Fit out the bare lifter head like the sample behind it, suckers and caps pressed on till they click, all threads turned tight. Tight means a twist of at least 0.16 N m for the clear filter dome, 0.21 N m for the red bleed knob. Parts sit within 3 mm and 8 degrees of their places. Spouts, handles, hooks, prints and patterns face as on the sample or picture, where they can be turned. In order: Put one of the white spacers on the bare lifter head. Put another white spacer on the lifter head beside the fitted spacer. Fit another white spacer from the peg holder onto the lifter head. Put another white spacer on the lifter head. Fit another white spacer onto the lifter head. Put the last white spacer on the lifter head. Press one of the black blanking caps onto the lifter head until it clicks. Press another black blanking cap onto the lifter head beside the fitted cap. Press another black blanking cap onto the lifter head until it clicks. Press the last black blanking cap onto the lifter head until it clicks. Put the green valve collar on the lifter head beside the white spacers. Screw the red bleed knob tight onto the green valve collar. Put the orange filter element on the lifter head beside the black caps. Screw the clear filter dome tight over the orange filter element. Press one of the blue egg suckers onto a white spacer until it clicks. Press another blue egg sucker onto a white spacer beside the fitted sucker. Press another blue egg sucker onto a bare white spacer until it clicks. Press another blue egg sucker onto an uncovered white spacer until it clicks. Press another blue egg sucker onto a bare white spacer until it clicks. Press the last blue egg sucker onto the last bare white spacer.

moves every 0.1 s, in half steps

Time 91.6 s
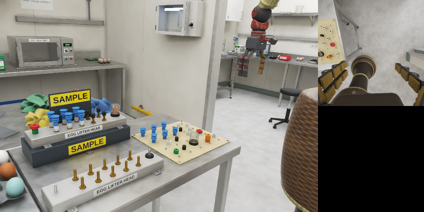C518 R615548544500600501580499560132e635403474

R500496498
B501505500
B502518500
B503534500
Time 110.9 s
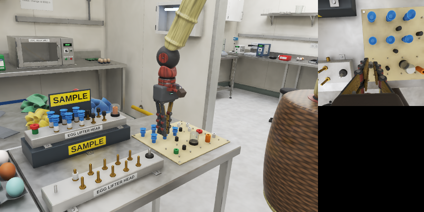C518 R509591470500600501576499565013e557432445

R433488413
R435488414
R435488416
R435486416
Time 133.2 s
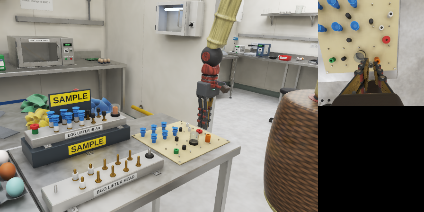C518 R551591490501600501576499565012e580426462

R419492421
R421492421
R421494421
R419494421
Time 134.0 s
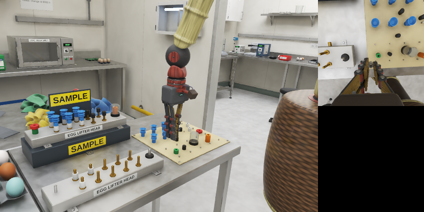C518 R516589457500600501576499565012e561427439

R417492421
R419494421
R419494421
R419494423
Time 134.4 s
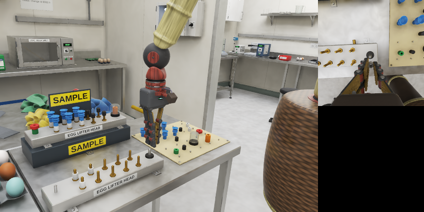C518 R498588440500600501576500565012e553429428

R417492423
R417492421
R419492421500500500500
R419492423
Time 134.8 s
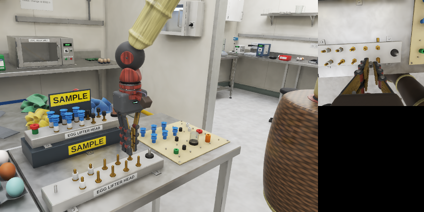C518 R482587425501600501576499565012e546434418

R421494425
R427494427
R438496438
R454500452
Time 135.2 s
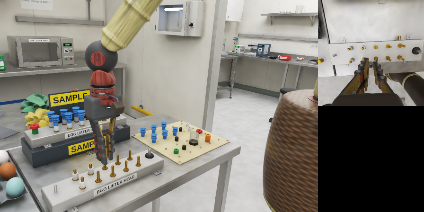C518 R465587409501600501576499565012e539441409

R471506471
R487508485
R496502494
R502498498
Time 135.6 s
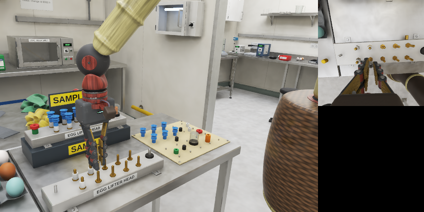C518 R461588406500600500576500565012e537445407

hold
hold
R502506498
R502512498
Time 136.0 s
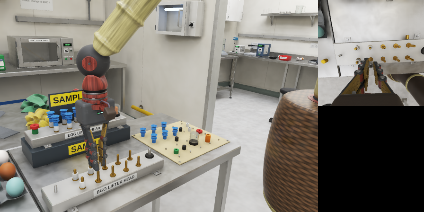C518 R461590406501600500576499565012e536445407

R504516500
R502514500
R504518500
R504522500
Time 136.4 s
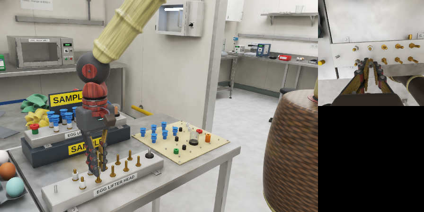C518 R461594406500600500576499565012e535448407

R504524500
R502522500
R504514500
R504506500
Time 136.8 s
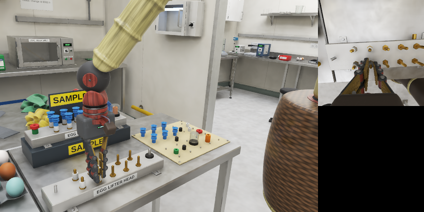C518 R461599406500600500576500565012e533452407

hold
hold
R502498500500500500515
hold
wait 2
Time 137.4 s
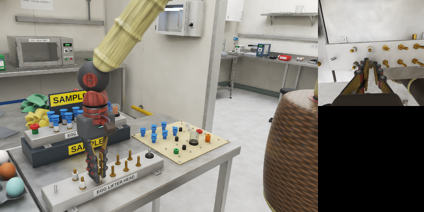C518 R461599406500600500576500565012e533453407

hold
hold
hold
hold
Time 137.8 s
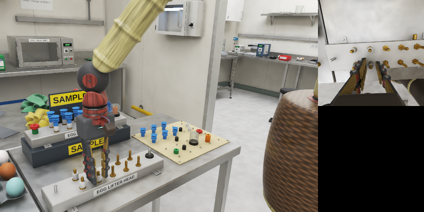C518 R461599406500600500576500565028e533453407

R504488498
R504476498
R506462506
R513450517
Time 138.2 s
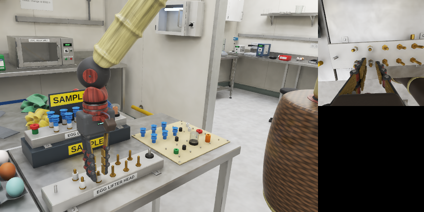C518 R461595406500600500576500565027e535449407

R529452539
R545466568
R561486588
R563496594
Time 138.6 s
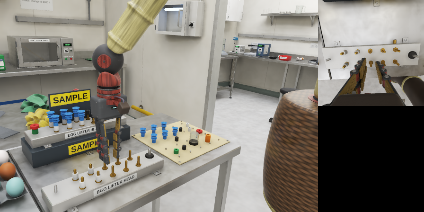C518 R470589419500600500576500565027e540441415

R561500592
R561500592
R563498592
R563498592
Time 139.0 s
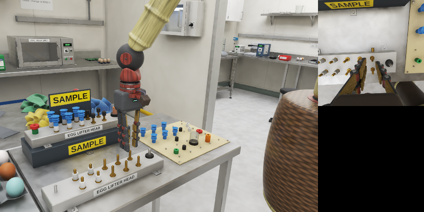C518 R482589439500600500576500565027e545437427

R561498594
R563500594
R563500594
R561500592
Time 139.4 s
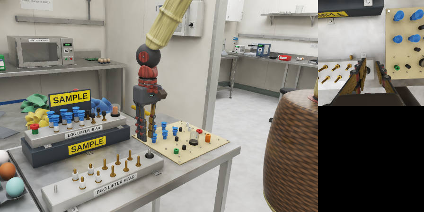C518 R495590460500600500576500565027e551435439

R563500592
R563500592
R561500594
R561500594
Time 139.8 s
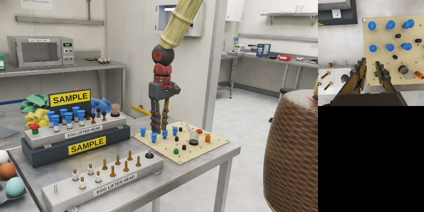C518 R508591480500600500576500565027e558434451

R561500594500500500500
R561500592
R561500592
R561500592502500500500
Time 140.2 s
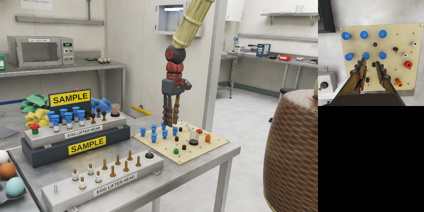C518 R520591500500600499576501565027e566435463

R561500594
R563500592
R561500592
R559502588
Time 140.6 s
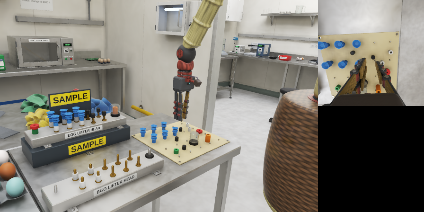C518 R533592520500600499576501565027e574438474

R551510578
R540516562
R529520539
R515516519
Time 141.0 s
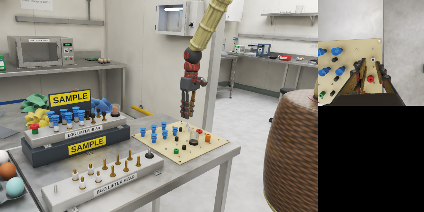C518 R542596534500600499576500565027e578443483

R508510506
R502502500
hold
hold
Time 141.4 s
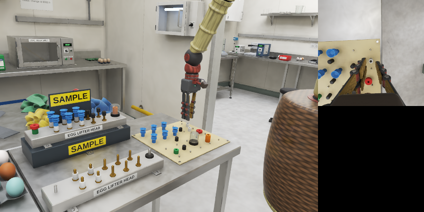C518 R542598535500600500576500565027e578444484

hold
R502514500
R504530500
R504540498
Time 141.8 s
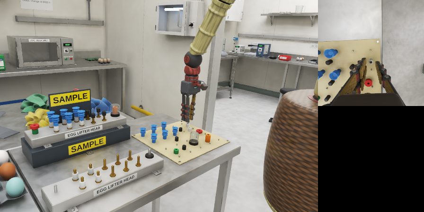C518 R542601534501600500576500565027e578447485

R502534500
R502522498
R502508498
R502500498
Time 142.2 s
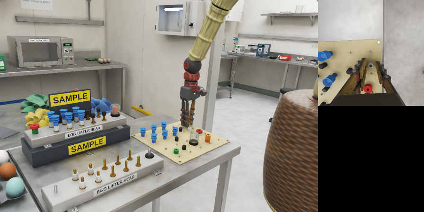C518 R542607535500600500576500565027e577451486

hold
hold
R502496500500500502473
hold
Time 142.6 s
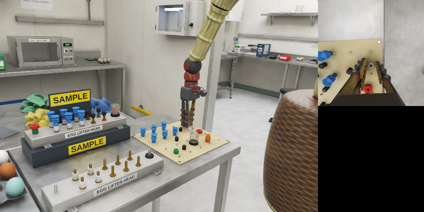C518 R542607534500600500576500565027e577451486

hold
hold
hold
hold
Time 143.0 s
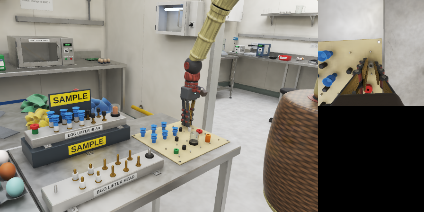C518 R542607535500600500576500565018e577451486

hold
hold
hold
hold
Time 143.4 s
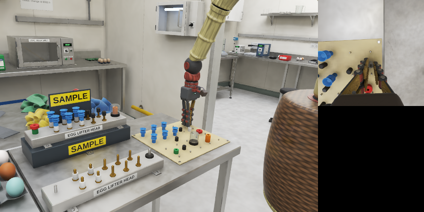C518 R542607535500600500576500565013e577451486

hold
hold
hold
hold
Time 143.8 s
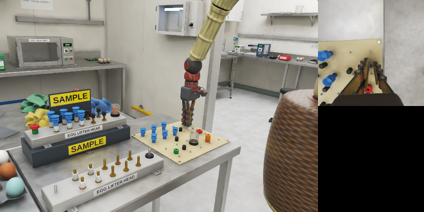C518 R542607535500600500576500565013e577451486

R502482498
R500466494
R485448475
R470442451
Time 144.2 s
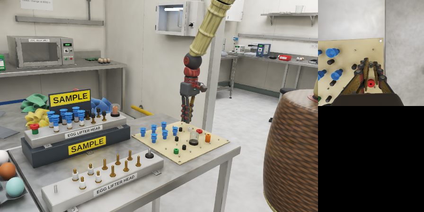C518 R540600531499600500576500565013e577446483

R453450428
R441468414
R435482408
R435488408
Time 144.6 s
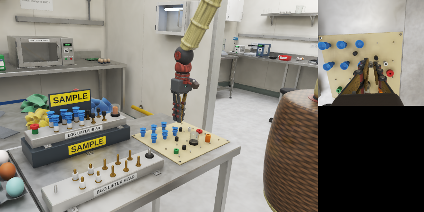C518 R529594515500600501576500565013e570438472

R435488408498500500500
R437490408
R437488408
R437488408
